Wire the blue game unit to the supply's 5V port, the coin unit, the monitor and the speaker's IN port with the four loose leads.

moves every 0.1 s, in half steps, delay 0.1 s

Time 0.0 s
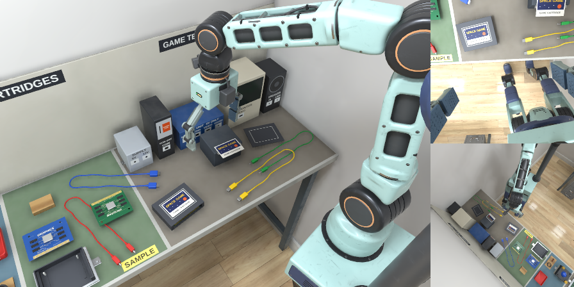C548 R502657401500600500569500572138e578564360

hold
B501502500
B504509500
B508517500
B511524500
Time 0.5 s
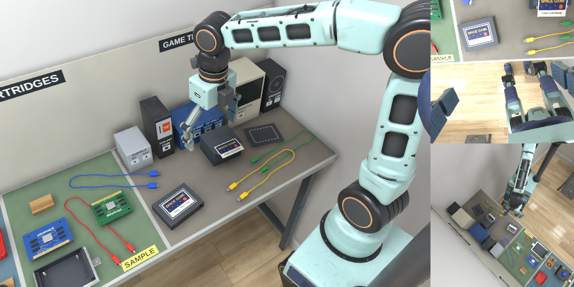C548 R500657400499600500569500572138e576564360

B512528500
B513530500
B513528500
B511524500
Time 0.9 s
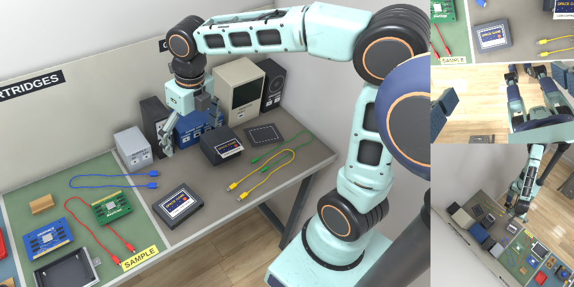C548 R487657394500600500569500572138e564564355

B508519500
B505511500
hold
hold
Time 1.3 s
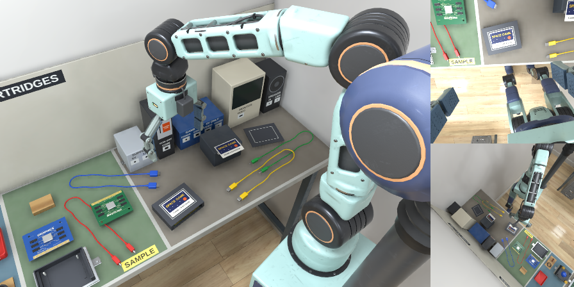C548 R479657391500600501569500572138e555564352

hold
hold
hold
hold
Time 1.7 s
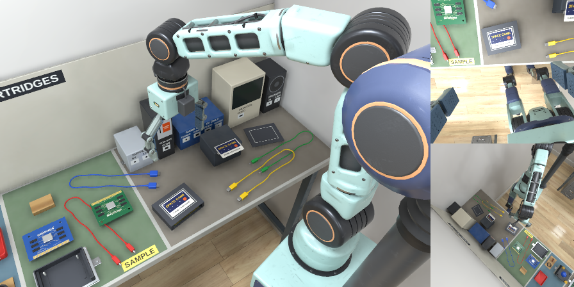C548 R480657392500600500569500572138e556564352

R509516522500502500500
R519534547500506500500
R529550569500508500500
R536558580500508500500
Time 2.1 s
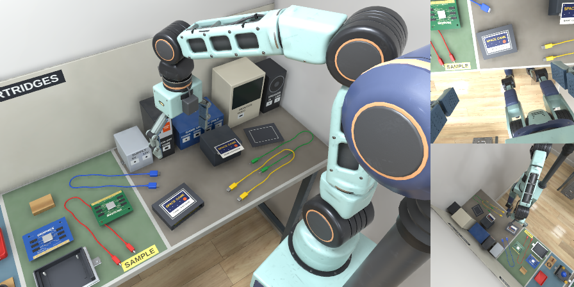C548 R482662399500600500571500570138e555565354

R537562586500510500500
R537564588500510500500
R538564590500510500500
R538562590502510500500
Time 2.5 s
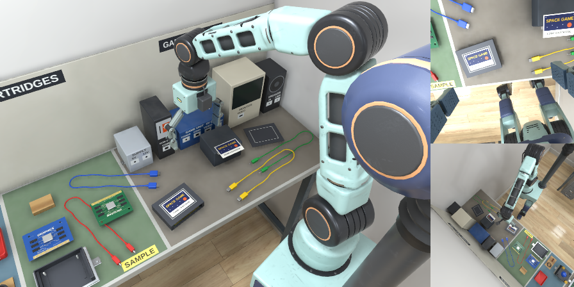C548 R491676418500600499576500565138e552568364

R537562588502510500500
R537562588502510501500
R535562588502510501500
R538564590502510500500
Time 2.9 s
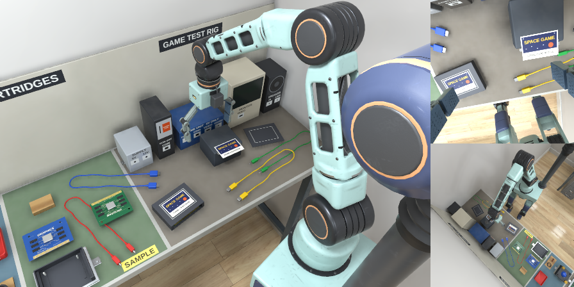C548 R499690437500600499581501559138e549573378

R538564590502510500500
R535562584502508500500
R527568572502508500500
R517572554502506501500
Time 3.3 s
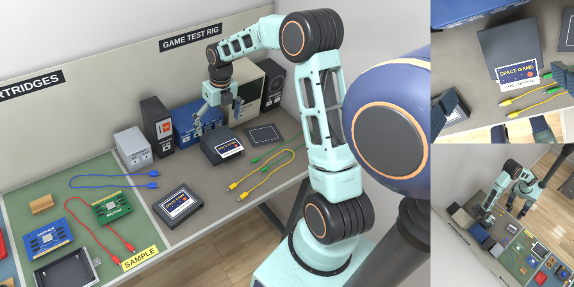C548 R507705456501600499585500553138e547583394

R507562529
R498546511
R494524501
hold
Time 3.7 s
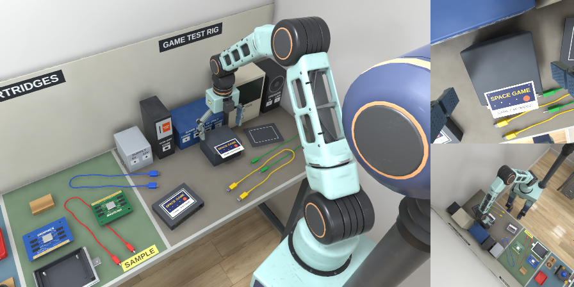C548 R509717462500600500586500551138e545591403

R500498500
hold
hold
hold
R504518499e505510511
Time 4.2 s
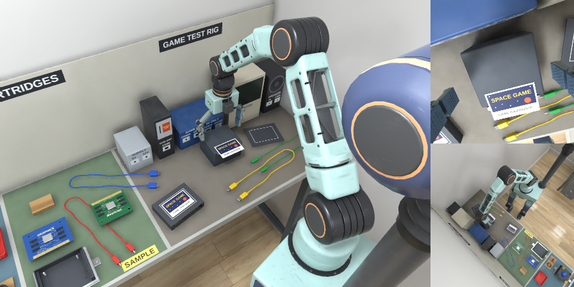C548 R509717462500600500586500551138e545592403

R506538501
R504548501
R500546500
R500542498
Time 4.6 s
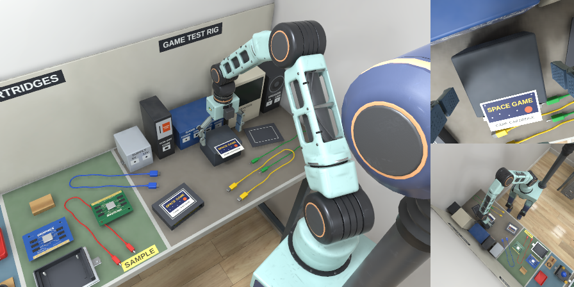C548 R510725462500600500586500551138e545595406

R500534500
R500520500
hold
R500500500
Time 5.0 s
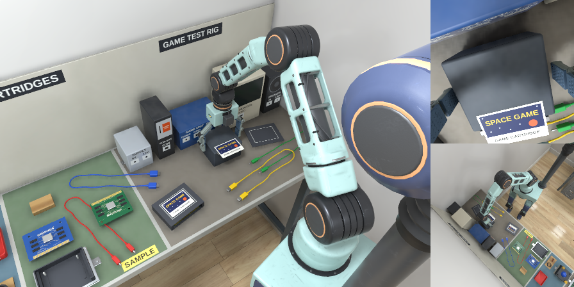C548 R509731462500600500586500551138e543599409

R500500500500500500460
R500500500500500500460
R500500500500500500460
hold
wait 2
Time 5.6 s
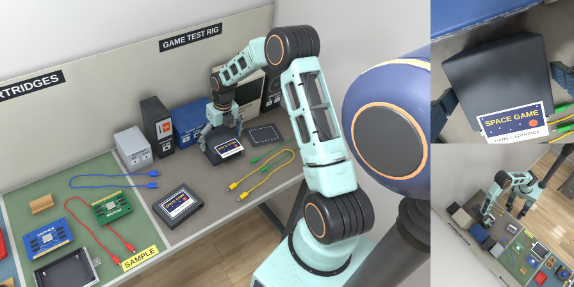C548 R509731462500600500586500551134e543599409

R500500500500500500460
R500500500500500500460
R500500500500500500490
R500500500500500500490
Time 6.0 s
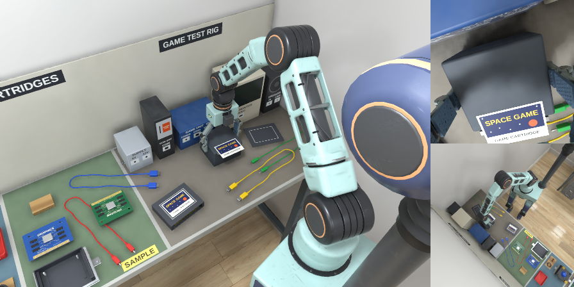C548 R509731462500600500586500552120e543599409

R500500500500500500490
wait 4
R504500491500492500500
R510500481500482500500
R516500472498474499500
R521500466498470499500
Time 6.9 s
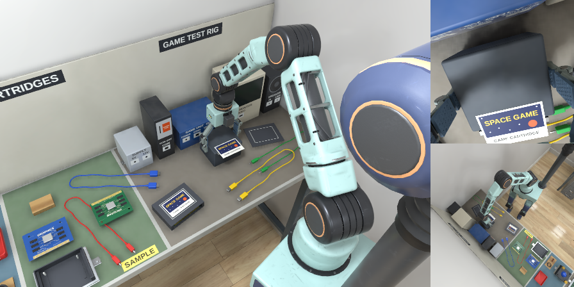C548 R509731462499600501583500555120e544598408

R522498464497470497500
R526498463497474497500
R527496465498474499500
R527496465498474499500
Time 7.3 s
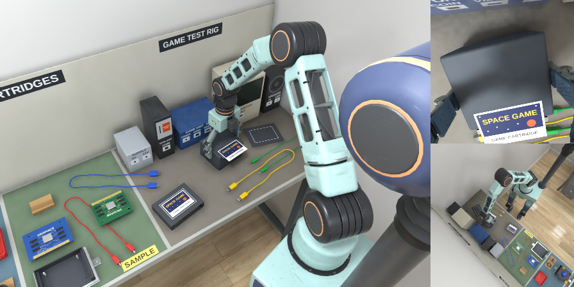C548 R511732457499600501571500571121e546596407

R526496469497478497500
R523494476497484497500
R519494483497490497500
hold
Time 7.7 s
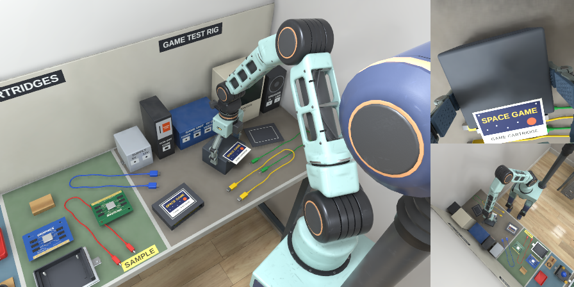C548 R514732452499600501559500581120e549593406

hold
R507494494498498499500
R507494494
R511494493498496500500
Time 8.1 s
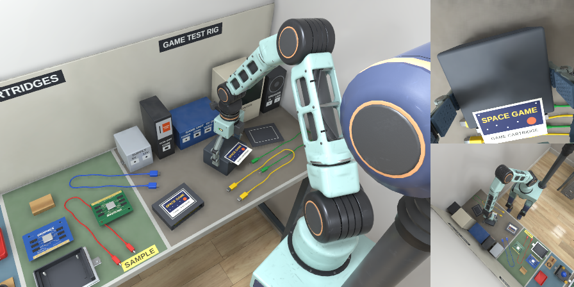C548 R515732451500600501558500582120e549593406

R515494492
R515494492498496499500
hold
hold
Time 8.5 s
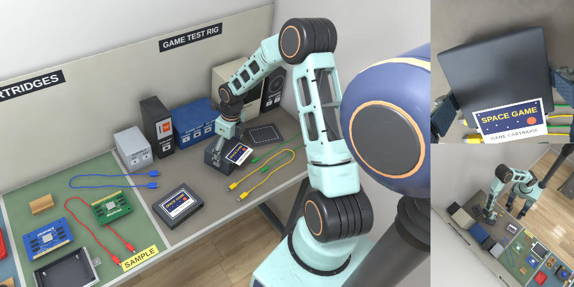C548 R516732450499600501556500583120e550593406

hold
R504496499500500500518
R500500500
R498500500
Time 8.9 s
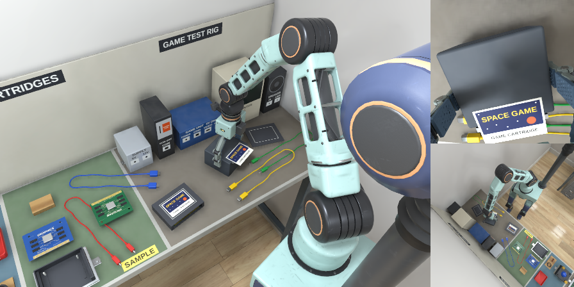C548 R516732450499600500556500583124e550593406

R496502501
hold
hold
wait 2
R500472500
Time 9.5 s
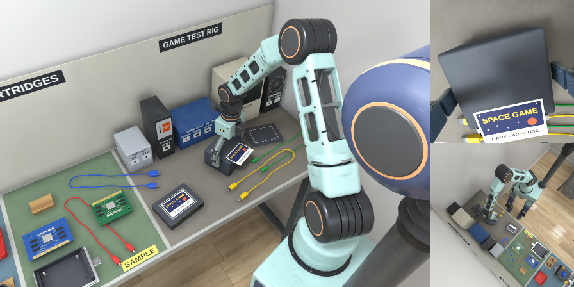C548 R516732450500600500556500583138e549593406

R500442500500502500500
R493424496500508502500
R482424492499516502487
R462452488501536504500
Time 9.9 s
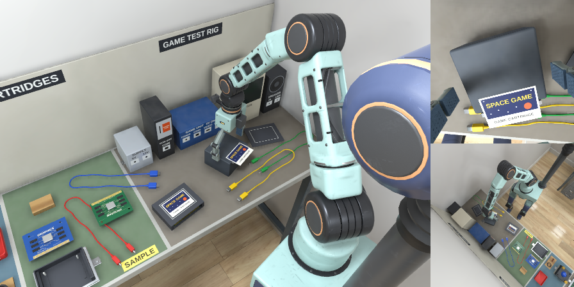C548 R515722450499600501558500582138e552587401

R442484483502556508476
R433498479502564510500
R432498481504564509465
R432496481506566509500
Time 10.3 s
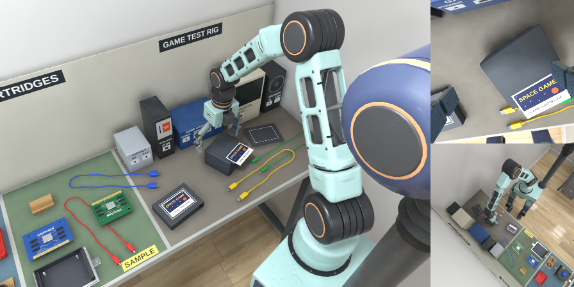C548 R504715447494600503583503555138e547583394

R434498481508566506461
R433498479510564506500
R433496479510564506476
R433496479509566504500
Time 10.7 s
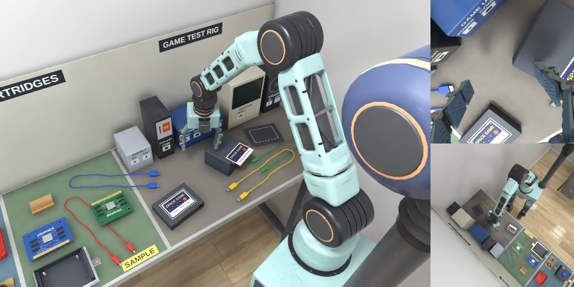C548 R489715442493599512599506509092e534583386

R436498480509564504484
R436498480511564502500
R434496481512566499483
R433498479512566499500
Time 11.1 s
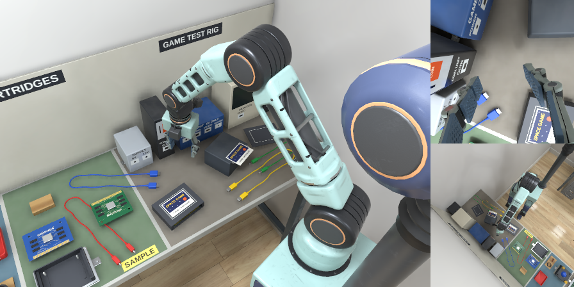C548 R475714438499598522591510461069e518585374

R433498479510566500484
R435496478510566498500e432554463
R436498480509564496484e434564473
R436498480509564494500e437576484
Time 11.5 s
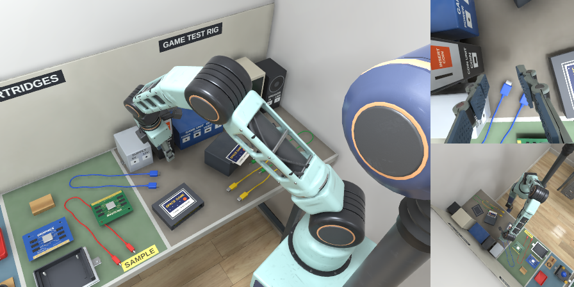C548 R460713433513596526561513422048e502595363

R438502480508562492488
R448522488507552494500
R464546496505538497500
R487554505501520498500
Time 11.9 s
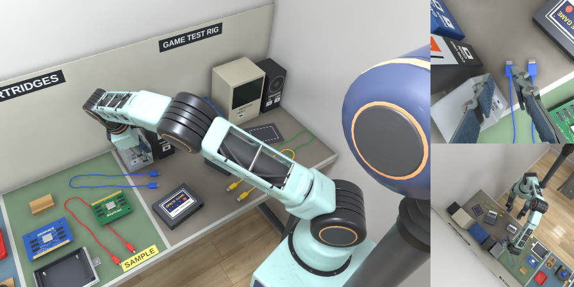C548 R447715429529593523522517404030e489614363

R498550509500506500500
R502528508
R500508502500500502500
hold
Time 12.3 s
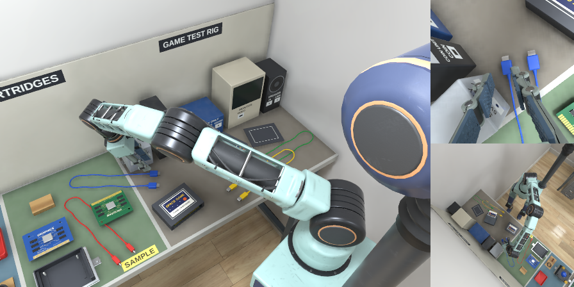C548 R445725431532592521513517402030e486624366

hold
R508520500496506499500
R515540501494510499500
R515546505494510499500
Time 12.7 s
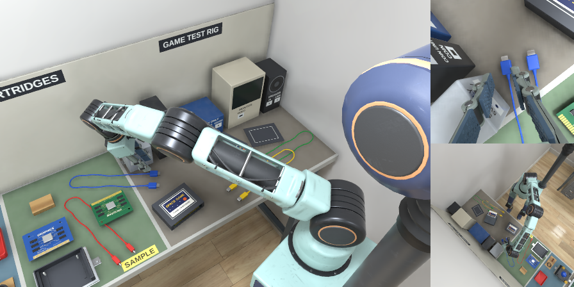C548 R446726430532593519511516402030e486625367

R511540502494508499500
R507536502
R505530503
R502516501
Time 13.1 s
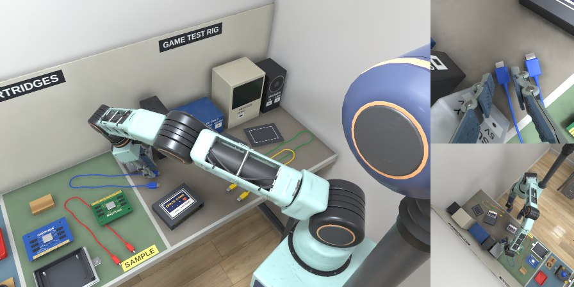C548 R449736431534593513505512401030e485631371

hold
hold
R500500500500500500470
hold
hold
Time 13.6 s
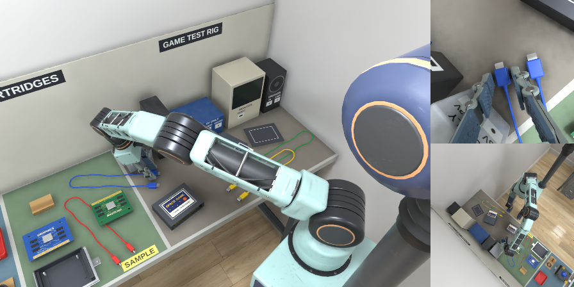C548 R449738431534593513505512401030e485632371

hold
hold
hold
hold
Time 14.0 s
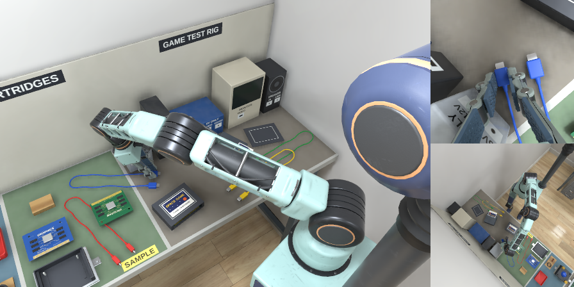C548 R449738431534593513505512401020e485632371

hold
R499474494
R499450488
R507436486500498500500
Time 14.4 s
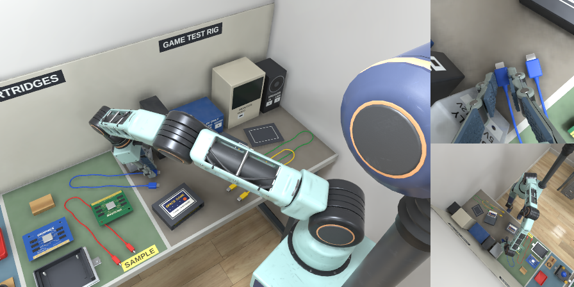C548 R449734431534593513505512401020e485631371

R517436492500492500500
R541446507500478500500
R568458525500464500500
R590468542500456498500
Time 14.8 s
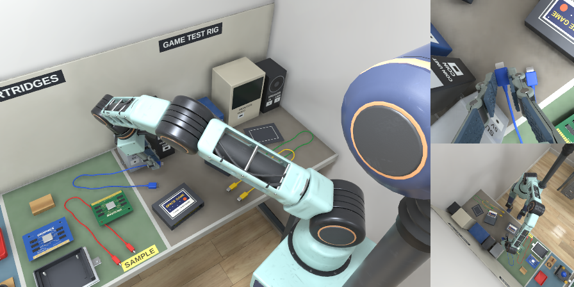C548 R455722430531593518517513402020e489617366

R600472556500456498500
R599480569500462498500
R594484576500472498500
R588488584500478500500
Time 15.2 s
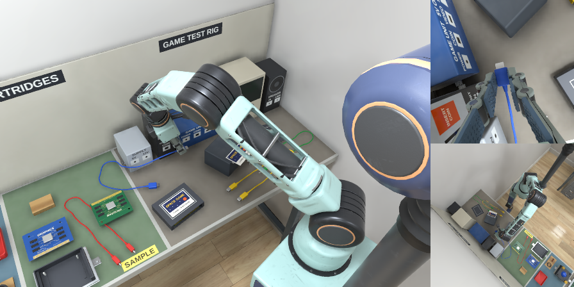C548 R477716444525593526547512412020e500600367

R587492588500482500500
R585494589500486500500
R584496587500488500500
R589502580502482500500
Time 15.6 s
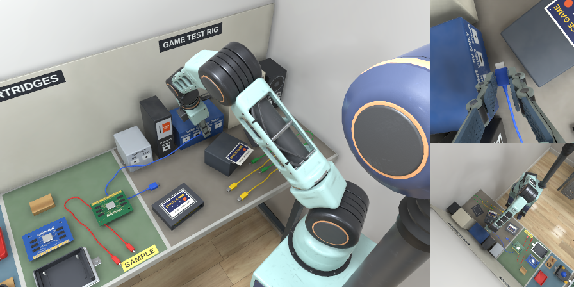C548 R496714463521594528558512419020e509595378

R599510571502474500500e561488555
R605520553500464500500e575480554
R606526540500454500500e589478553
R586522531500442500500
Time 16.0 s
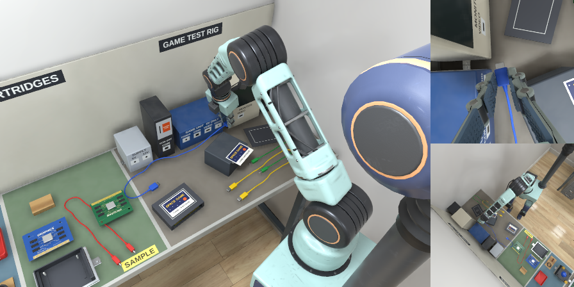C548 R518717477514593533575511435020e522593390

R559516525500436500500
R534508523500432500500
R517502519500432500500
R510498518500432500500
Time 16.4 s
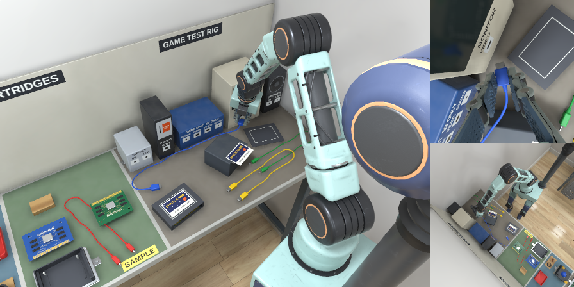C548 R529720483497593536597511478020e545589400

R508500517498432500500
R510500516498432500500
R510500518499434502500
R510500518499440502500
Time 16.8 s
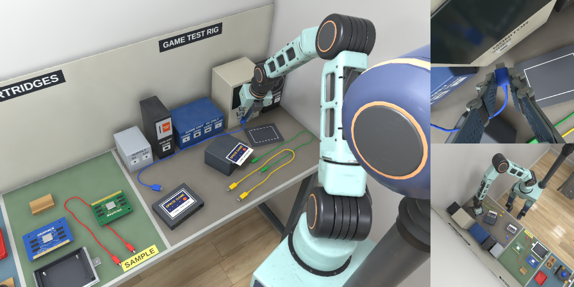C548 R531720487481593530595511528020e569592407

R514502517500450502500
R516512517500472502500
R516520515500490500500
R509526510
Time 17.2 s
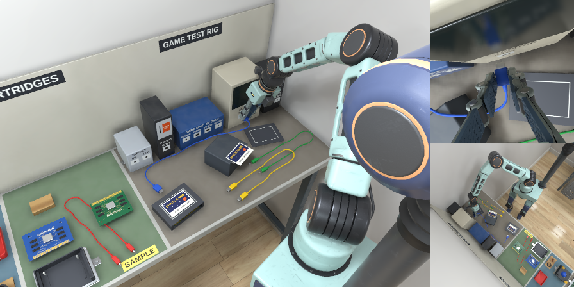C548 R535721490472593522583512555020e586601412

R501526506
R499516502
hold
R500500500
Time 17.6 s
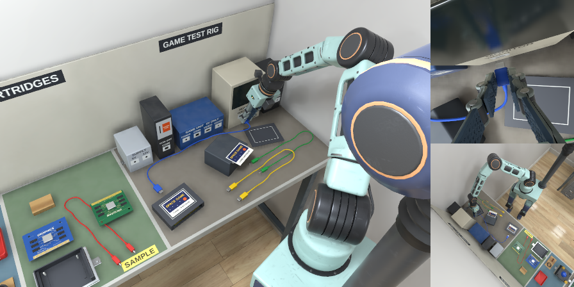C548 R535726492472593522583512555020e586605415

hold
hold
R499502506504498499500
R500504510505496497500
R497502513
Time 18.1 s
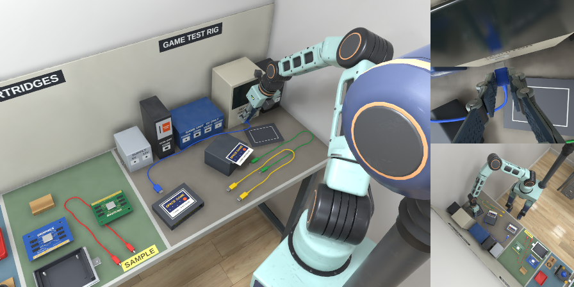C548 R535726492472593524582510556020e586605415

R493500514
R490500517502500501500
R486500520
R484498527
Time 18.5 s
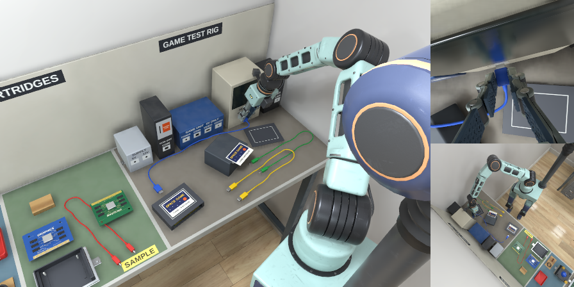C548 R534726495473593524582509557020e585606416

R481498531505500503500
R480498529
R485498522
R490498517e508502500
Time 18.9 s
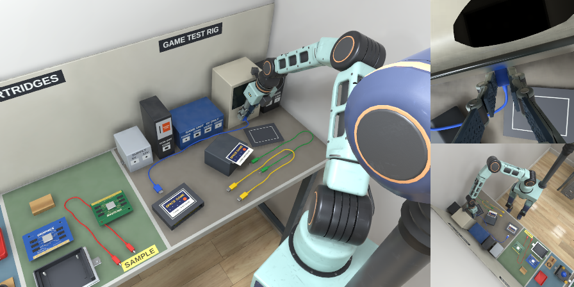C548 R533726496473594523582510556020e583608417

R494500510507500502500e510500498
R497500503504500501500
R501500498502500500500
R501500498
